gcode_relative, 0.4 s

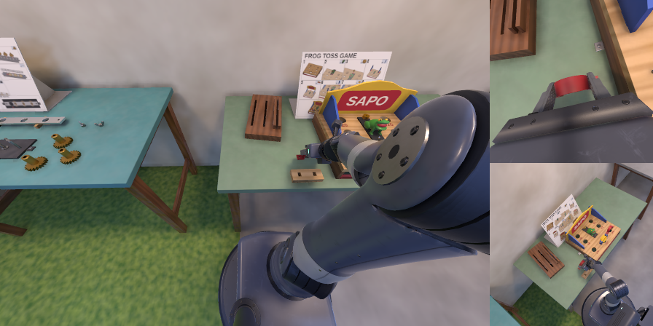R 442 -114 65, 61 3 -79, 5 -100 0, 61. Base. Head 0 53. Camera 15 153 561, 60 0 -80, 0 -100 0

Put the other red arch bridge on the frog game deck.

G91 G1 X-3.6 Y-62.1 Z68.4 A0.0 B-0.5 C-0.9 S51.1
